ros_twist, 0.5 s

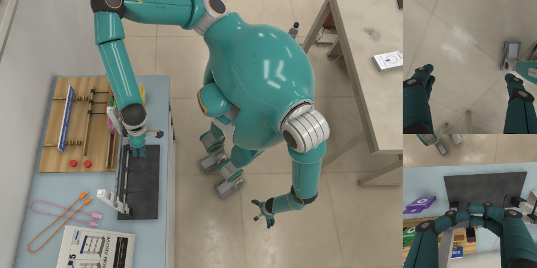R 424 -46 939, 10 4 -99, 50 86 9, 0, tips 0 -8 129, 12 6 131, -12 6 131. L 30 364 351, 0 0 -100, 2 -100 0, 126, tips 0 75 145, 12 -74 147, -12 -74 147. Base. Camera 452 364 1916, -23 -33 -92, -85 53 3

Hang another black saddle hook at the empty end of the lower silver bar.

right_twist: {linear: {x: 0.003, y: 0.005, z: -0.013}, angular: {x: 0.00, y: 0.04, z: 0.02}}
right_gripper: {position: 0.000}
right_thumb: {thumb_x: 0.000, thumb_y: 0.000, thumb_z: 0.000}
right_index: {index_x: 0.000, index_y: 0.000, index_z: 0.000}
right_middle: {middle_x: 0.000, middle_y: -0.002, middle_z: -0.001}
left_twist: {linear: {x: 0.000, y: 0.000, z: 0.000}, angular: {x: 0.00, y: 0.00, z: 0.00}}
left_gripper: {position: 0.126}
left_thumb: {thumb_x: 0.000, thumb_y: 0.000, thumb_z: 0.000}
left_index: {index_x: 0.000, index_y: 0.000, index_z: 0.000}
left_middle: {middle_x: 0.000, middle_y: 0.000, middle_z: 0.000}
cmd_vel: {linear: {x: 0.000, y: 0.000}, angular: {z: 0.000}}
